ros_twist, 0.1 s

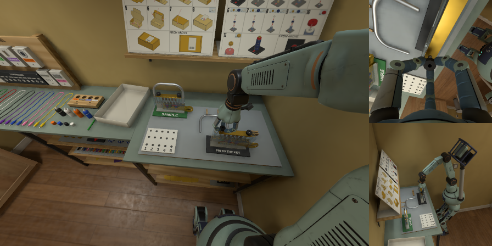R 392 71 190, 1 0 -100, -99 13 -1, 20, tips 0 -19 146, 15 8 145, -16 8 145. Base. Camera 47 217 665, 60 6 -80, 10 -100 0

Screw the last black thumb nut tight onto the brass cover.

twist: {linear: {x: -0.002, y: -0.013, z: -0.014}, angular: {x: 0.00, y: 0.00, z: 0.00}}
gripper: {position: 0.005}
thumb: {thumb_x: 0.000, thumb_y: 0.000, thumb_z: 0.000}
index: {index_x: 0.000, index_y: 0.000, index_z: 0.000}
middle: {middle_x: 0.000, middle_y: 0.000, middle_z: 0.000}
cmd_vel: {linear: {x: 0.000, y: 0.000}, angular: {z: 0.00}}
